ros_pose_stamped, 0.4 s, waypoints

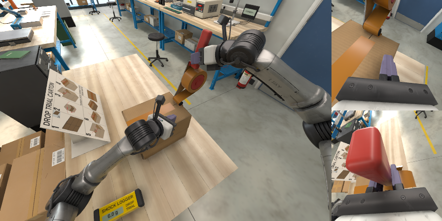R 659 -230 392, 78 41 -48, 34 -91 -23, 22. L 519 -104 216, 53 -72 -45, -79 -61 5, 0. Base. Head -12 50. Camera 236 -16 624, 63 -13 -77, -21 -98 0
right_pose: {position: {x: 0.6592, y: -0.2303, z: 0.3916}, orientation: {x: -0.856, y: -0.095, z: -0.473, w: 0.185}}
right_gripper: {position: 0.0219}
left_pose: {position: {x: 0.5186, y: -0.1041, z: 0.2157}, orientation: {x: 0.771, y: -0.363, z: 0.459, w: 0.249}}
left_gripper: {position: 0.0000}
base: {forward: 0.0000, left: 0.0000, turn_left: 0.000}
head: {pan: -0.210, tilt: 0.872}

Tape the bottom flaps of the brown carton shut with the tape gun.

right_pose: {position: {x: 0.6446, y: -0.1935, z: 0.3926}, orientation: {x: -0.857, y: -0.113, z: -0.478, w: 0.159}}
right_gripper: {position: 0.0002}
left_pose: {position: {x: 0.5181, y: -0.1035, z: 0.2090}, orientation: {x: 0.776, y: -0.364, z: 0.453, w: 0.246}}
head: {pan: -0.212, tilt: 0.872}
